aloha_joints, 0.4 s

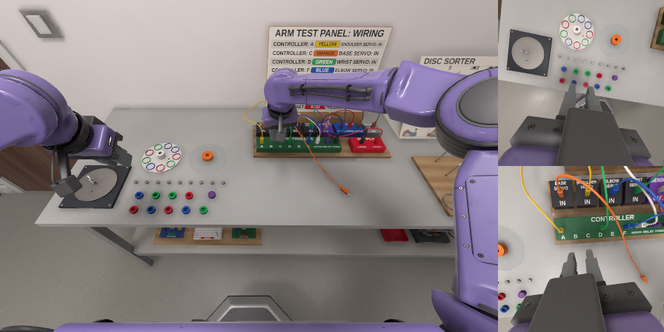R joints 122 12 47 78 -44 -71 64, 622 -92 133, 27 -6 -96, 11 -99 9, 21. L joints 169 76 35 132 -50 -100 80, 421 291 244, 37 0 -93, 0 -100 0, 21. Torso joints 686. Head 0 52. Camera 125 0 596, 62 0 -78, 0 -100 0
[2.956, 1.334, 0.605, 2.311, -0.868, -1.752, 1.397, 0.22, 2.138, 0.217, 0.821, 1.358, -0.775, -1.236, 1.116, 0.22, 0.686, -0.001, 0.902]

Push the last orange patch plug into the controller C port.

[2.956, 1.333, 0.605, 2.310, -0.868, -1.751, 1.397, 0.22, 2.186, 0.297, 0.812, 1.478, -0.458, -1.595, 1.029, 0.22, 0.686, -0.001, 0.902]
